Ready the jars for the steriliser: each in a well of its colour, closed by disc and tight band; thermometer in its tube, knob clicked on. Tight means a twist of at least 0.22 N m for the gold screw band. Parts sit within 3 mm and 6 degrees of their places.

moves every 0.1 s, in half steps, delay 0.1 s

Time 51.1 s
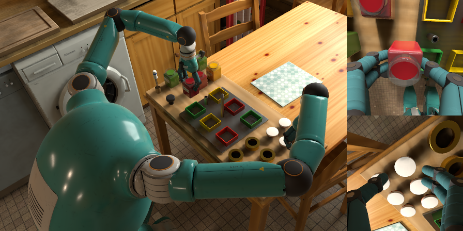C546 R586727424500600499401500489057t500462646i512536646m488536646e552671358 L494715498500600501560500420046t500531645i512468646m488468646e431651531

L557494402e589492452
L557506400e589498446
L557510400e584498441
L555512403
L555512403
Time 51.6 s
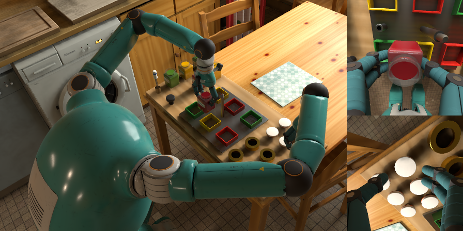C546 R586727424500600499401500489057t500462646i512536646m488536646e552671358 L509715472499600500560501420046t500531645i512468646m488468646e454651516

L555512403
L552512408
L543508427
L529504447
L514502474
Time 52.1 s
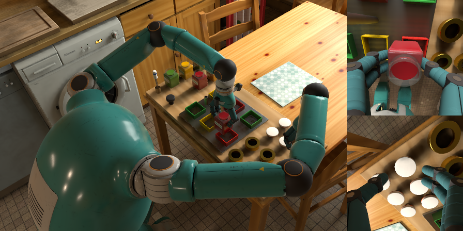C546 R586727424500600499401500489057t500462646i512536646m488536646e552671358 L523718449499600500560501420046t500531645i512468646m488468646e469654498

L504500493
hold
hold
L500510500
L500520500
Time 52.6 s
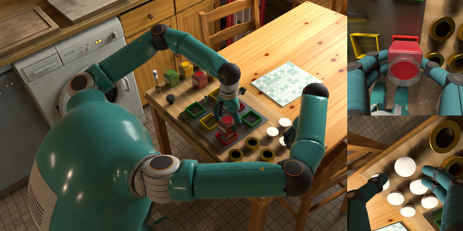C546 R586727424500600500401500489057t500462646i512536646m488536646e552671358 L524719447500600500560500420046t500531645i512468646m488468646e470654498

L498532501
L498536501
L500530500
L500520500
L500508500
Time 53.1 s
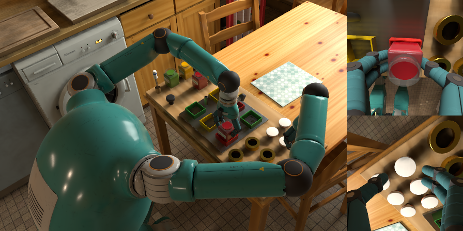C546 R586727424500600500401500489057t500462646i512536646m488536646e552671358 L524727447500600500560500420046t500531645i512468646m488468646e471659498

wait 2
L500502500500498500500t500489497i500509498m500509498
Lt500500501i500501500m500501500
L500500500t500501500i500499500m500499500
Lt500502500i500497500m500497500
L500496500t500503499i500496500m500496500
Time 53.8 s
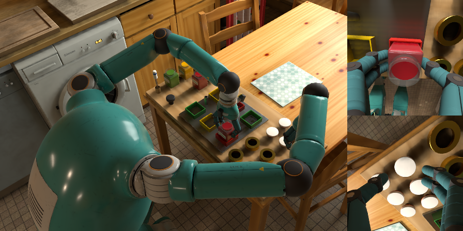C546 R586727424500600500401500489057t500462646i512536646m488536646e552671358 L524727447500600500561500420050t500534646i512466646m488466646e471659498

L500490500t500508500i500492500m500492500e498488499
L500468500t500510500i500492500m500492500
L501446502
L497434513t500504500
L495430530
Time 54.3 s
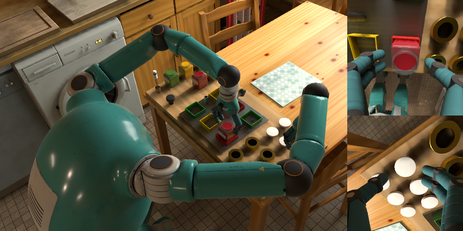C546 R586727424500600500401500489057t500462646i512536646m488536646e552671358 L523717448500600500561500420069t500544645i512458646m488458646e469653498

L490438558
L486446582
L482458598500498500500
L480464606
L479474609e446492553
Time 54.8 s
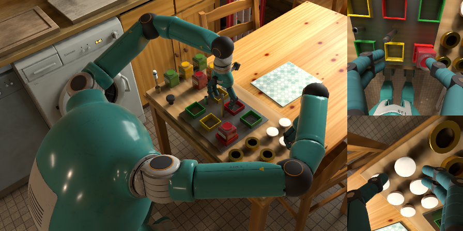C546 R586727424500600500401500489057t500462646i512536646m488536646e552671358 L520703470501600500561500421069t500544645i512458646m488457646e458648511

L479482611e447496549
L479494611e450504546
L480506613e453512543
L480512613e454514539
L479516611e459514533
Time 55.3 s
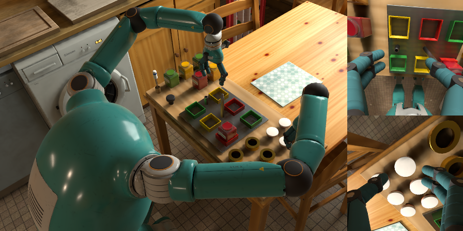C546 R586727424500600500401500489057t500462646i512536646m488536646e552672358 L514702500500600500561500421069t500544645i512458646m488457646e444649524

L479516611
L479518611
L480516613
L480516613501498502500
L481520610
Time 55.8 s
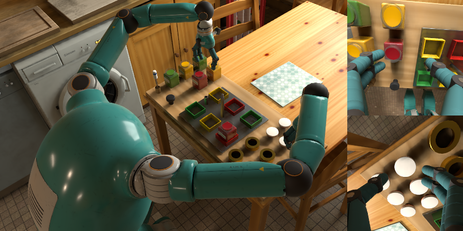C546 R586727424500600500401500489057t500462646i512536646m488536646e552671358 L509706530500600500562500421069t500544645i512458646m488457646e435654531

L481526608
L480530606
L481530600
L485528578
L491524554
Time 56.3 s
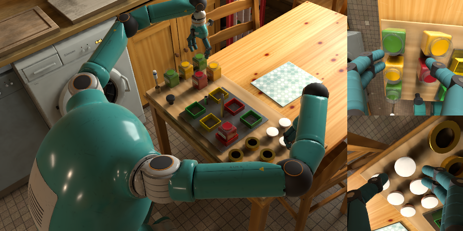C546 R586727424500600500401500489057t500462646i512536646m488536646e552671358 L504714556500600500562500421069t500544645i512458646m488457646e434660533

L495514528
hold
hold
hold
L502526501500502500500t500496500i500504500m500504500
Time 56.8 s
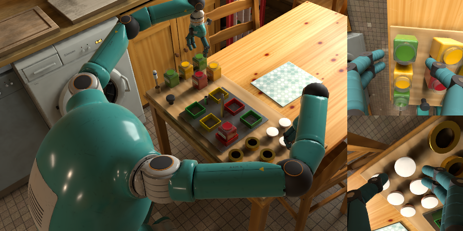C546 R586727424500600500401500489057t500462646i512536646m488536646e552671358 L504715560500600500562500421069t500544645i512458646m488457646e435662533

L505550503500504500500t500495500i500505500m500505500
L505556503500504500500t500495500i500505500m500505500
L502544501t500495500i500505500m500505500
L500532500t500495500i500505500m500505500e501506502
L498522501t500495500i500505500m500505500
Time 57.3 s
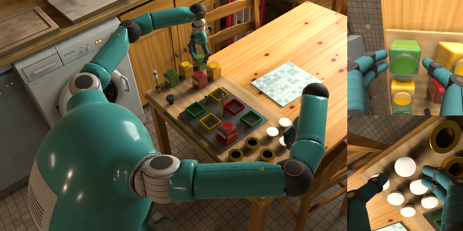C546 R586727424500600500401500489057t500462646i512536646m488536646e552671358 L504727561500600500560500420056t500537645i512464646m488464646e435667533

L500510500t500495500i500505500m500505500
Lt500495500i500505500m500505500
Lt500495500i500500501m500501500
Lt500493498i500505499m500505499
Lt500485496i500512498m500512498
Lt500478493i500518495m500518496
L500494500
L502486499t500478494i500518496m500518496
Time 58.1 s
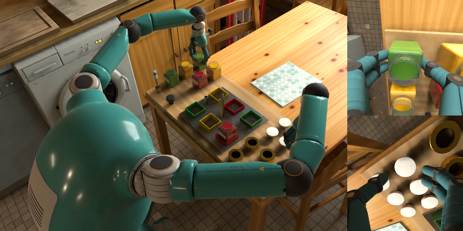C546 R586727424500600500401500489057t500462646i512536646m488536646e552671358 L504729561500600500560500420046t500532645i512468646m488468646e435667533

L503466495t500478493
L505444488
L512420474
L522410457
L530420440
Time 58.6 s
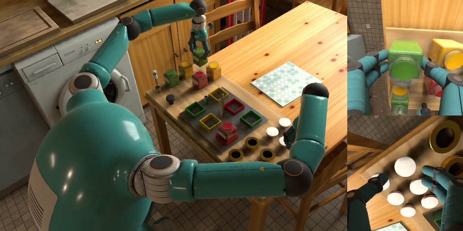C546 R586727424500600499401500489057t500462646i512536646m488536646e552671358 L506715557500600500560500420046t500532645i512468646m488468646e436659531

L535442427
L543468412
L547488405
L548500401
L550504398
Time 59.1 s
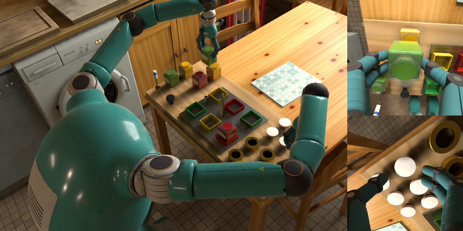C546 R586727424500600499401500489057t500462646i512536646m488536646e552671358 L517705535500600500560500420046t500532645i512468646m488468646e444655526

L550510398e543496466
L548516401e546500463
L548518401e549502458
L548520401
L548520401
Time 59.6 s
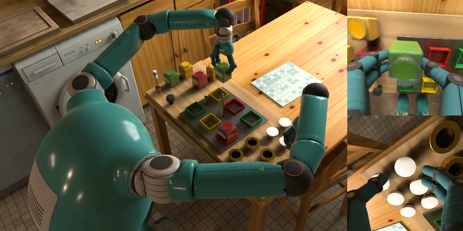C546 R586727424500600499401500489057t500462646i512536646m488536646e552671358 L530709508500600500560500420046t500532645i512468646m488468646e458656515

L546520401
L546518401
L547518403
L547520403
L544520408
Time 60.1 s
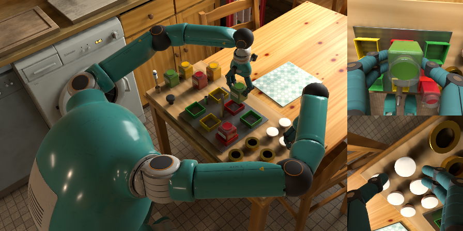C546 R586727424500600499401500489057t500462646i512536646m488536646e552671358 L543714481499600500560500420046t500532645i512468646m488468646e472660497

L537514426
L526508448
L513504472
hold
hold
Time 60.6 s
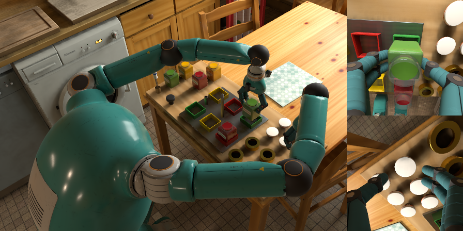C546 R586727424500600499401500489057t500462646i512536646m488536646e552671358 L550718466500600500560500420046t500532645i512468646m488468646e478662484

hold
L501508502499500498500
L501520502
L501532502
L500538500
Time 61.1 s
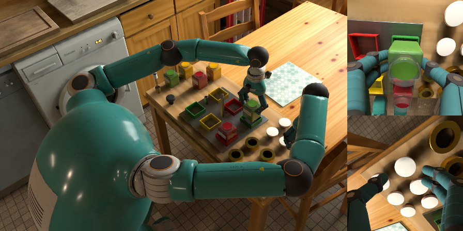C546 R586727424500600500401500489057t500462646i512536646m488536646e552671358 L550721467501600500560499420046t500532645i512468646m488468646e477664486

L499532498
L500522500
hold
L500502500
hold
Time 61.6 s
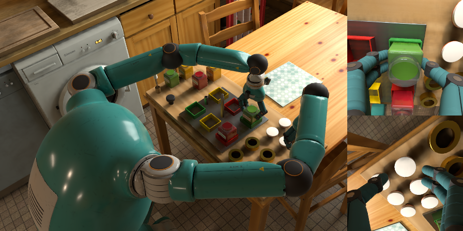C546 R586727424500600500401500489057t500462646i512536646m488536646e552671358 L550727466500600500560500420046t500531645i512468646m488468646e478667486

hold
Lt500483496i500514497m500514497
L500500500500498500500t500494499i500505499m500505499
Lt500501500i500499500m500499500
L500498500t500502500i500498500m500498500
L500496500t500503500i500497500m500497500
L500488500t500503500i500496500m500496500
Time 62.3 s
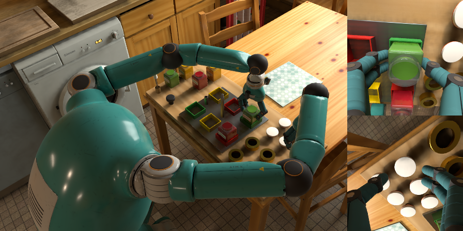C546 R586727424500600500401500489057t500462646i512536646m488536646e552671358 L550727466500600500561500421051t500534645i512466646m488466646e478667486

L500468500t500510500i500491500m500491500
L499448502t500509500
L494438510t500506500
L486438518
L467456540500502500500
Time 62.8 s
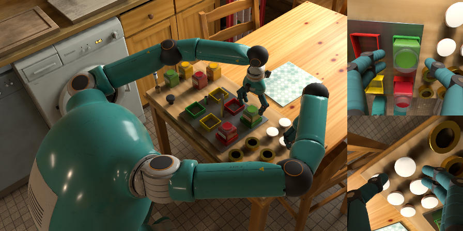C546 R586727424500600500401500489057t500462646i512536646m488536646e552671358 L549715468501600500561500421068t500543645i512458646m488458646e476660487

L451476565
L438490580e444478593
L434494586
L430496589
L429500591
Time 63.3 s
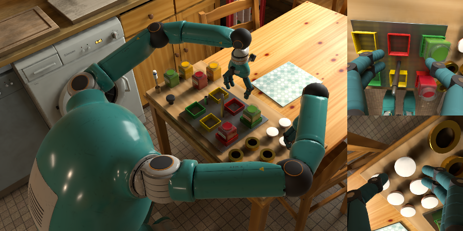C546 R586727424500600500401500489057t500462646i512536646m488536646e552672358 L534710486501600500560500420069t500543645i512458646m488457646e461655511

L429500591501502502500
L430500589
L432500588
L432502588e426500548
L432512586e428500542
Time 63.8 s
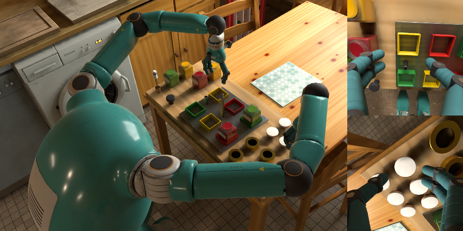C546 R586727424500600500401500489057t500462646i512536646m488536646e552671358 L516710511501600501559500420069t500543645i512458646m488457646e440655528

L438522578498502501500
L450526563
L466524544
L483514523
hold
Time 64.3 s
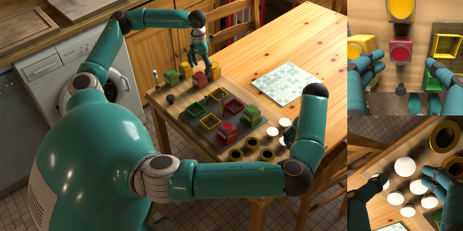C546 R586727424500600500401500489057t500462646i512536646m488536646e552671358 L502715527501600500559499419069t500543645i512457646m488457646e428657534

hold
hold
L500526500501498502500t500495500i500505500m500505500
L500550500
L500556500501498502500t500495500i500505500m500505500
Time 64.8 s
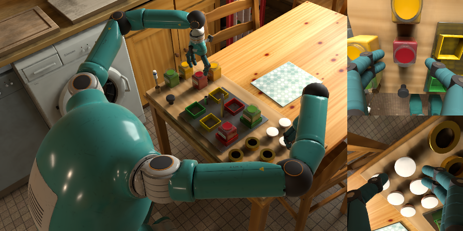C546 R585727424500600500401500489057t500462646i512536646m488536646e552671358 L502719528500600500559500420065t500541645i512459646m488459646e428659535

L500544500t500495500i500505500m500505500
L500532500t500495500i500505500m500505500
L500522500t500495500i500505500m500505500
Lt500495500i500505500m500505500
Lt500495500i500505500m500505500
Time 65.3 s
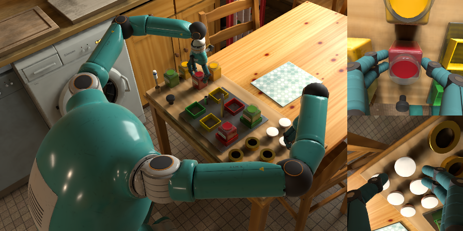C546 R586727424500600500401500489057t500462646i512536646m488536646e552671358 L502729528499600500560500420051t500534645i512466647m488466646e429663535

Lt500499500i500501500m500501500
Lt500492498i500506499m500506499
Lt500483495i500513497m500512497
Lt500477493i500517496m500517496
L500496500i500517496
L501488498i500518496m500518496
L506468492
L514452484
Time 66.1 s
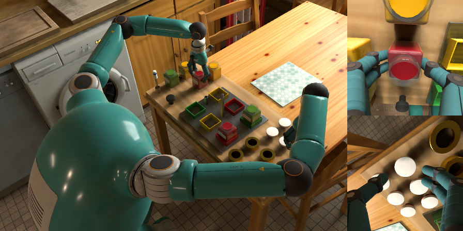C546 R586727424500600499401500489057t500462646i512536646m488536646e552671358 L503726527500600500560500420046t500531645i512468646m488468646e429662535

L531450461e532474481
L550458437e554478471
L562476422e567488464
L569490416e573492456
Re500496500 L568500414
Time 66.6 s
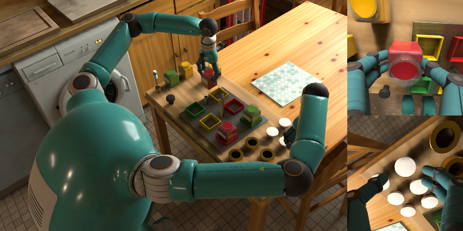C546 R586727424500600499401500489057t500462646i512536646m488536646e552672358 L516718511499600500560500420046t500531645i512468646m488468646e444658527

L570498411
L570498411501500498500
L565500417
L553498432
L537500451
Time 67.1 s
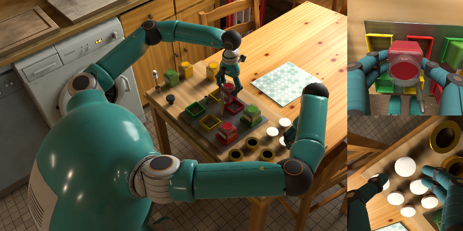C546 R586727424500600500401500489057t500462646i512536646m488536646e552671358 L533718489500600501560501420046t500532645i512468646m488468646e462659511

L518498475
L506498492
hold
hold
L500510500
L500520500
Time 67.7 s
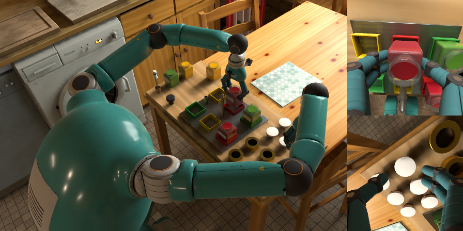C546 R586727424500600500401500489057t500462646i512536646m488536646e552671358 L536718485500600501560500420046t500532645i512468646m488468646e465659508

L500532500498500501500
L500538500
L500532500
L500520500
L500510500
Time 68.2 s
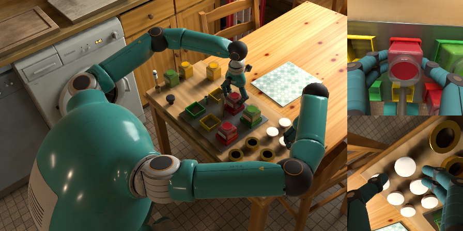C546 R586727424500600500401500489057t500462646i512536646m488536646e552671358 L536726485500600500560500420046t500532645i512468646m488468646e465664509

hold
hold
Lt500489498i500509499m500509499
L500502500500498500500t500500501i500501500m500501500
Lt500501500i500499500m500499500
L500500500t500502500i500497500m500497500
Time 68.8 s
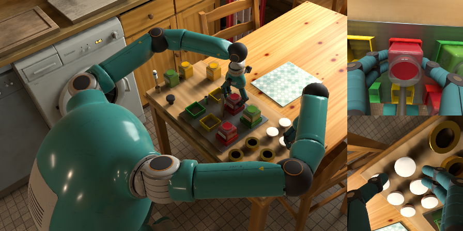C546 R586727424500600500401500489057t500462646i512536646m488536646e552671358 L536727485500600500560500420050t500534646i512467647m488467646e465664509

L500498500t500503499i500496500m500496500
L500490500t500508500i500492500m500492500
L500472500t500510500i500492500m500492500
L501452502t500507500
L498440507
L496438516
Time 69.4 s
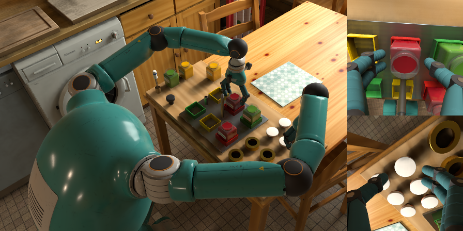C546 R586727424500600500401500489057t500462646i512536646m488536646e552671358 L536719486500600500561500420068t500543645i512458647m488458646e464659508

L489458536
L482480558
L475494579
L472496592
L470498599
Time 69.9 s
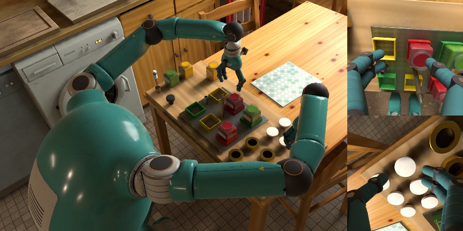C546 R586727424500600500401500489057t500462646i512536646m488536646e552671358 L531712500500600500561500420069t500544645i512458647m488458646e457657516

L468500599e462498535
L469502601
L470502599
L471510596
L473514588
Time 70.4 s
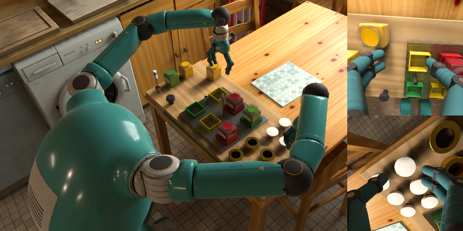C546 R586727424500600500401500489057t500462646i512536646m488536646e552671358 L523712527500600500561500420069t500544645i512458647m488458646e448659524

L479518570
L485518547
L492512523
hold
hold
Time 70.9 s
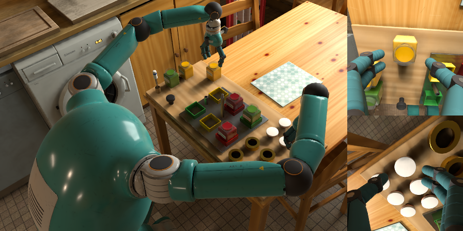C546 R586727424500600500401500489057t500462646i512536646m488536646e552671358 L519716540500600500561500420069t500544645i512458647m488458646e446661526

hold
hold
hold
L502526499500502500500t500495500i500505500m500505500
L502550501
L502556501t500495500i500505500m500505500
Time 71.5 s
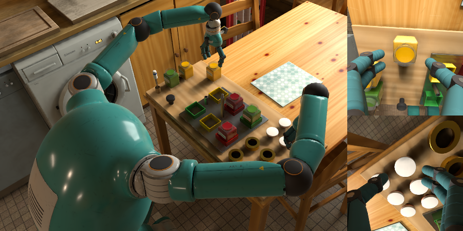C546 R586727424500600500401500489057t500462646i512536646m488536646e552671358 L519719540500600500560500420065t500541645i512460647m488459646e446664527

L500544500t500495500i500505500m500505500
L500534500t500495500i500505500m500505500
L500522500500500500500t500495500i500505500m500505500
L500510500t500495500i500505500m500505500
L500504500t500495500i500501500m500500501
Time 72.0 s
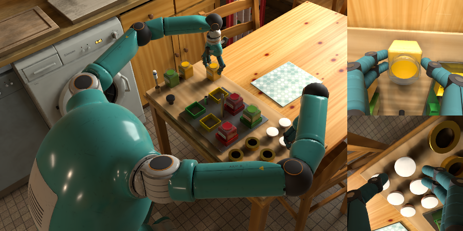C546 R586727424500600500401500489057t500462646i512536646m488536646e552671358 L519729540500600500560500420051t500534645i512466647m488466646e446667527

Lt500500501m500501500
Lt500492499i500506499m500507499
Lt500484496i500514497m500514497
L500500500t500478493i500519496m500518496
L500494500
L499486498t500478493i500519496m500519496
L500468492
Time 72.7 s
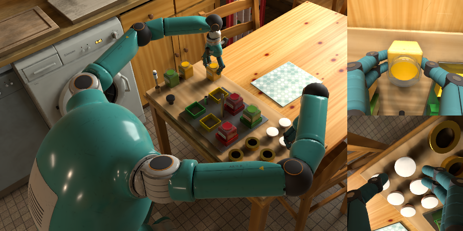C546 R586727424500600500401500489057t500462646i512536646m488536646e552671358 L519728540500600500560500420046t500531645i512468646m488468647e446667527

L497454480
L491450451
L486454421e481464505
L481462404e480462503
L479470398
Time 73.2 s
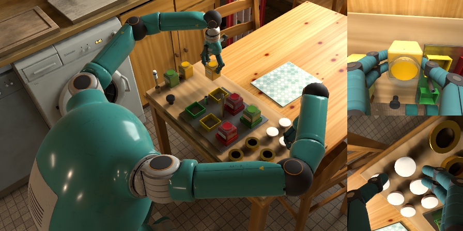C546 R586727424500600500401500489057t500462646i512536646m488536646e552671358 L516717525500600500560500420046t500531645i512468646m488468647e442659528

L481476395
L480482392
L479486390
L479492390
L480498392
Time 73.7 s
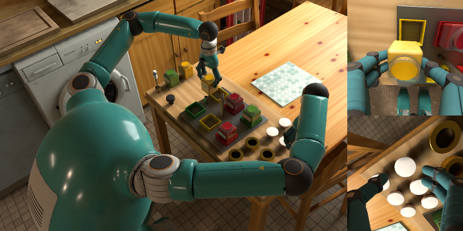C546 R586727424500600499401500489057t500462646i512536646m488536646e552670358 L511713496500600500560500420046t500531645i512468646m488468647e443654526

L480506393e527484476
L489514395
L501520401
L508520421
L508514444
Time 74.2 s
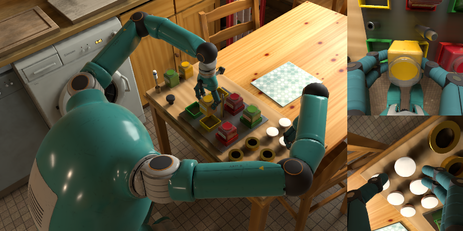C546 R586727424500600500401500489057t500462646i512536646m488536646e552671358 L509717470499600500560500420046t500531645i512468646m488468647e453653518

L505506472
hold
hold
hold
L500508500
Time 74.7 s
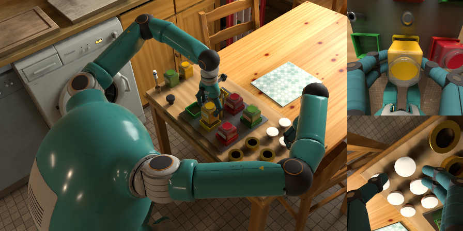C546 R586727424500600500401500489057t500462646i512536646m488536646e552671358 L509718466499600500560500420046t500531645i512468646m488468647e455653516

L499520498499498498500
L499534498
L500538500
L500534500
L500522500
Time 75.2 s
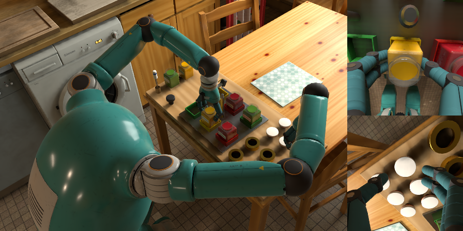C546 R586727424500600500401500489057t500462646i512536646m488536646e552671358 L509726466500600500561500420046t500531645i512468646m488468647e456657517

L500510500
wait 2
L500502500t500489497i500509498m500509498
Lt500499500i500501500m500500501
L500500500t500501500i500499500m500498500
L500498500t500502500i500497500m500497500
L500496500t500503500i500496500m500497500
L500488500t500508500i500492500m500493500
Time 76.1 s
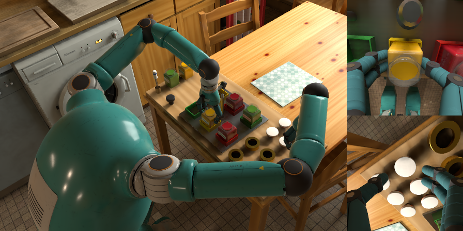C546 R586727424500600500401500489057t500462646i512536646m488536646e552671358 L509727466500600500561500420051t500534646i512466646m488465647e456658517

L500468500t500510500i500492500m500492500
L501450502
L498440509e485464500
L495438520
L487454545
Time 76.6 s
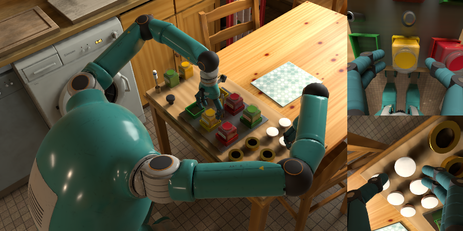C546 R586727424500600500401500489057t500462646i512536646m488536646e552671358 L509716467500600500560499420069t500544645i512458646m488458647e453651517

L481474569
L476486589
L472490600501498502500
L472496605
L472498605e435504536
